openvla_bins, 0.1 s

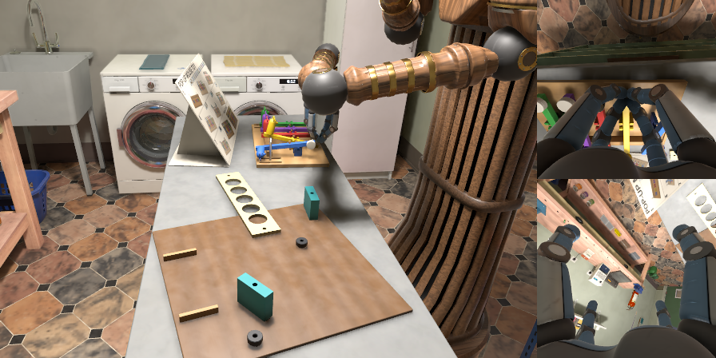R -200 -597 1124, -57 79 22, 26 43 -87, 195, tips 0 -110 179, 109 0 179, 0 109 179, -109 0 179. L 179 -148 1488, -4 89 46, 76 33 -56, 3, tips 0 14 178, 13 2 178, 1 -9 175, -10 2 175. Base. Camera 611, 3 -89 -46

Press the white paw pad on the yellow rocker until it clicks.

128 128 128 128 128 128 255 128 128 128 128 128 128 128 128 128 128 128 128 128 128 128 128 128 128 7 128 128 128 128 128 128 128 128 128 128 128 128 128 128 128
